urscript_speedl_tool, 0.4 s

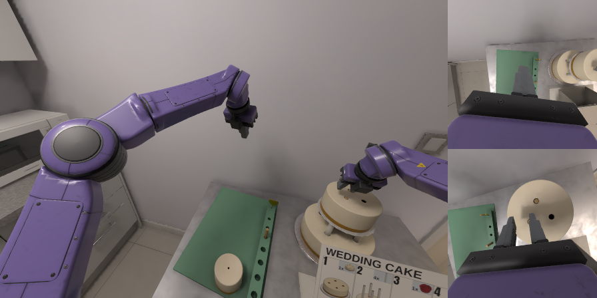R 430 395 419, 17 86 47, 94 0 -35, 30. L 77 244 534, 25 87 43, 87 0 -50, 0. Base. Camera 720, 0 50 87, 100 0 0

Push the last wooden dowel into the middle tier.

speedl(in_tool([-0.113, -0.195, 0.054, 0.07, 0.01, -0.13]), a=5) # right
rq_move(175) # right
speedl(in_tool([0.000, 0.000, 0.000, 0.00, 0.00, 0.00]), a=5) # left
rq_move(255) # left
set_base([0.000, 0.000, 0.000])
